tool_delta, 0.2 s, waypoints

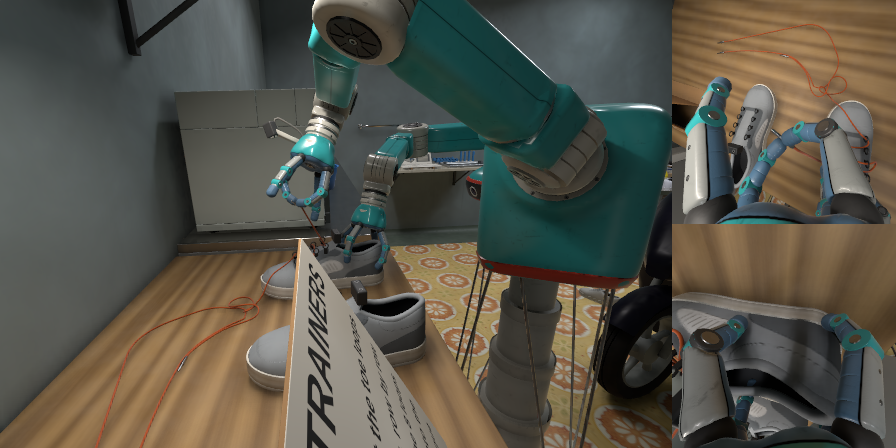R 47 310 698, -26 92 -31, 81 3 -59, 92, tips 0 -57 123, 59 0 123, 0 48 123, -54 0 123. L -75 142 559, -35 85 -39, -86 -13 49, 0, tips 0 6 111, 75 0 122, 0 -6 112, -76 0 122. Base. Camera 364, -1 30 95, 100 3 0

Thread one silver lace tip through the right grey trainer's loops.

R499500501499500501486t500536495i453487491m497466492r548488486 L509488492480487550501t500492494i500500500m500514488r501500500 B500500499
